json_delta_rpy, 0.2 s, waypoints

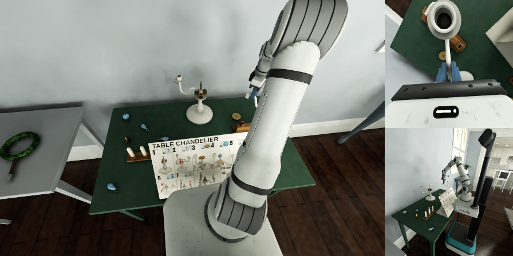R 544 -278 1017, 1 -2 -100, -70 71 -2, 11. Base. Head -10 54. Camera -4 137 1568, 58 -11 -81, -18 -98 0

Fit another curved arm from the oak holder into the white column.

{"arm": {"position": {"x": 41.7, "y": 40.2, "z": 10.6}, "rotation": {"roll": 0.1, "pitch": 0.0, "yaw": 15.1}, "grip": 0.00}, "base": {"forward": 0.2, "left": 0.0, "turn_left": 0.0}}
